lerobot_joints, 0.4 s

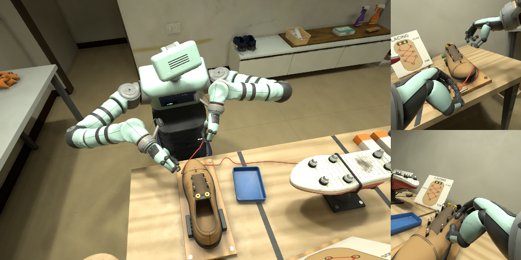R joints 101 69 -45 115 68 -58 97, 666 -58 134, 32 64 -70, 89 6 46, 6, tips 15 26 90, 15 53 92, 6 37 62. L joints 111 71 -49 135 97 -94 131, 532 53 83, 9 -48 -87, -100 -1 -9, 0, tips 15 -32 90, 16 -43 92, 6 -37 56. Torso joints 23. Base. Camera 1032 -52 705, -67 10 -74, 21 98 -6
{"right_j1.pos": 101.2, "right_j2.pos": 69.0, "right_j3.pos": -45.3, "right_j4.pos": 114.5, "right_j5.pos": 67.9, "right_j6.pos": -58.2, "right_j7.pos": 96.7, "right_grip.pos": 8, "right_thumb_x.pos": 14.6, "right_thumb_y.pos": 26.1, "right_thumb_z.pos": 90.0, "right_index_x.pos": 14.9, "right_index_y.pos": 52.9, "right_index_z.pos": 91.6, "right_middle_x.pos": 5.5, "right_middle_y.pos": 36.8, "right_middle_z.pos": 62.0, "left_j1.pos": 111.0, "left_j2.pos": 71.1, "left_j3.pos": -48.8, "left_j4.pos": 134.9, "left_j5.pos": 96.9, "left_j6.pos": -94.4, "left_j7.pos": 130.6, "left_grip.pos": 0, "left_thumb_x.pos": 15.1, "left_thumb_y.pos": -31.5, "left_thumb_z.pos": 90.1, "left_index_x.pos": 16.3, "left_index_y.pos": -43.0, "left_index_z.pos": 91.9, "left_middle_x.pos": 5.6, "left_middle_y.pos": -36.6, "left_middle_z.pos": 56.3, "t1.pos": 22.6, "forward.pos": 0.0, "left.pos": 0.0, "turn_left.pos": 0.0}

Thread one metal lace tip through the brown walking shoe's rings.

{"right_j1.pos": 101.1, "right_j2.pos": 68.9, "right_j3.pos": -45.3, "right_j4.pos": 114.3, "right_j5.pos": 67.9, "right_j6.pos": -58.0, "right_j7.pos": 96.6, "right_grip.pos": 7, "right_thumb_x.pos": 14.7, "right_thumb_y.pos": 25.4, "right_thumb_z.pos": 90.0, "right_index_x.pos": 14.9, "right_index_y.pos": 52.4, "right_index_z.pos": 91.6, "right_middle_x.pos": 5.5, "right_middle_y.pos": 36.8, "right_middle_z.pos": 62.1, "left_j1.pos": 108.3, "left_j2.pos": 82.5, "left_j3.pos": -42.5, "left_j4.pos": 133.3, "left_j5.pos": 107.5, "left_j6.pos": -89.3, "left_j7.pos": 117.9, "left_grip.pos": 0, "left_thumb_x.pos": 15.0, "left_thumb_y.pos": -33.4, "left_thumb_z.pos": 89.2, "left_index_x.pos": 16.3, "left_index_y.pos": -40.8, "left_index_z.pos": 90.4, "left_middle_x.pos": 5.6, "left_middle_y.pos": -36.6, "left_middle_z.pos": 56.2, "t1.pos": 22.7, "forward.pos": 0.1, "left.pos": 0.1, "turn_left.pos": 0.0}
